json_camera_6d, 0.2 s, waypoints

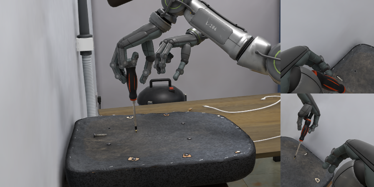R 97 -72 1563, -29 95 -15, -80 -32 -51, 44, tips 18 24 148, 28 86 149, 8 86 149, -12 48 79, -26 47 71. L -19 -45 1315, -4 98 22, 99 7 -14, 34, tips 18 -30 148, 28 -82 149, 8 -82 149, -12 -48 77, -26 -47 69. Camera 672, -4 -97 -23
{"right": {"position": [0.097, -0.072, 1.563], "rotation": [0.533, 0.028, -0.846, -0.796, -0.323, -0.512], "gripper": 0.044, "thumb": [0.018, 0.024, 0.148], "index": [0.028, 0.086, 0.149], "middle": [0.008, 0.086, 0.149], "ring": [-0.012, 0.048, 0.079], "little": [-0.026, 0.047, 0.071]}, "left": {"position": [-0.019, -0.045, 1.315], "rotation": [0.150, -0.211, 0.966, 0.988, 0.068, -0.139], "gripper": 0.034, "thumb": [0.018, -0.030, 0.148], "index": [0.028, -0.082, 0.149], "middle": [0.008, -0.082, 0.149], "ring": [-0.012, -0.048, 0.077], "little": [-0.026, -0.047, 0.069]}}

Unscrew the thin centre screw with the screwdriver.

{"right": {"position": [0.097, -0.071, 1.563], "rotation": [0.533, 0.028, -0.846, -0.796, -0.323, -0.512], "gripper": 0.044, "thumb": [0.018, 0.024, 0.148], "index": [0.028, 0.086, 0.149], "middle": [0.008, 0.087, 0.148], "ring": [-0.012, 0.048, 0.078], "little": [-0.025, 0.047, 0.071]}, "left": {"position": [-0.027, -0.050, 1.320], "rotation": [0.549, -0.176, 0.817, 0.834, 0.175, -0.523], "gripper": 0.035, "thumb": [0.018, -0.030, 0.148], "index": [0.028, -0.082, 0.149], "middle": [0.008, -0.082, 0.149], "ring": [-0.012, -0.048, 0.078], "little": [-0.025, -0.047, 0.071]}}
